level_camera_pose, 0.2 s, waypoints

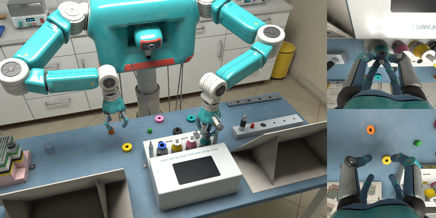R -202 708 751, 0 100 1, 86 0 -51, 58, tips 0 -36 123, 36 0 123, 0 36 123, -36 0 123. L 149 704 680, -1 100 -2, -51 -3 -86, 10, tips 0 12 122, 12 0 122, 0 -12 122, -12 0 122. Base. Camera 838, -1 65 76, 100 2 0
R450677438500600501586500449058t500500500i500500500m500500500r500500500 L537676420499600498449497414010t500500500i500500500m500500500r500500500 B500500500

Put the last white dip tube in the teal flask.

R449677438500600501586501449057 L537676420499600498449497414015t500501499i503500500m500497500r497500500 B501500501
